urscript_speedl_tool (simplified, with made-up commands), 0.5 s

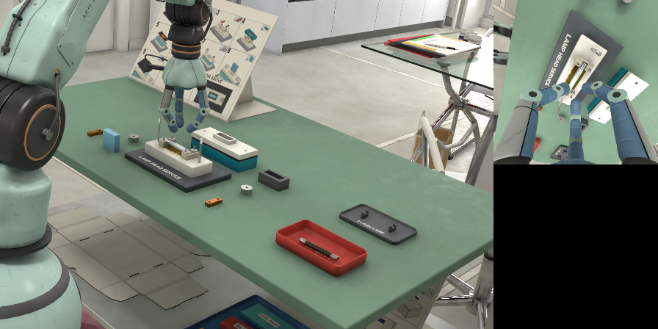R -82 546 1441, 1 100 0, 71 -1 70, 23, tips 0 -19 147, 17 10 147, -17 9 146. Base. Camera 629, 4 40 92, 99 -10 0

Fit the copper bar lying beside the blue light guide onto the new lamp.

speedl(in_tool([-0.001, 0.000, -0.037, 0.00, 0.00, 0.00]), a=5)
rq_move(214)
set_thumb([0.000, 0.000, 0.000])
set_index([0.000, 0.000, 0.000])
set_middle([0.000, 0.000, 0.000])
set_base([0.000, 0.000, 0.000])
